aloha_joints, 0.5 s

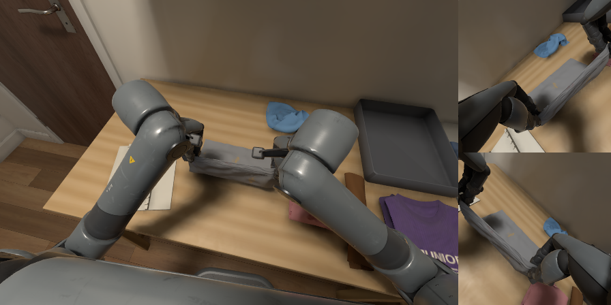R joints 18 30 -43 143 17 -114 59, 390 -72 134, -19 2 -98, 98 6 -19, 0, tips 17 40 124, 24 51 125, 6 50 126, -13 48 121. L joints 6 23 -23 143 19 -112 30, 407 143 136, -20 0 -98, -96 21 20, 0, tips 15 -40 124, 24 -51 125, 6 -52 125, -13 -48 121. Torso joints 597. Base. Head 8 55. Camera 121 10 580, 57 8 -82, 14 -99 0
[0.111, 0.407, -0.409, 2.504, 0.340, -1.952, 0.532, 0.00, 0.015, -0.040, 0.124, 0.024, -0.051, 0.125, 0.006, -0.052, 0.125, -0.013, -0.048, 0.121, 0.311, 0.523, -0.754, 2.503, 0.298, -1.983, 1.038, 0.00, 0.017, 0.040, 0.124, 0.024, 0.051, 0.125, 0.006, 0.050, 0.126, -0.013, 0.048, 0.121, 0.597, 0.000, 0.000, 0.000, 0.139, 0.961]

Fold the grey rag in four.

[0.085, 0.354, -0.410, 2.506, 0.289, -1.975, 0.484, 0.00, 0.018, -0.056, 0.119, 0.023, -0.041, 0.121, 0.006, -0.047, 0.122, -0.012, -0.048, 0.121, 0.277, 0.492, -0.756, 2.504, 0.261, -1.993, 1.010, 0.00, 0.019, 0.055, 0.119, 0.023, 0.042, 0.122, 0.006, 0.043, 0.122, -0.013, 0.047, 0.121, 0.596, 0.000, 0.000, 0.000, 0.139, 0.961]
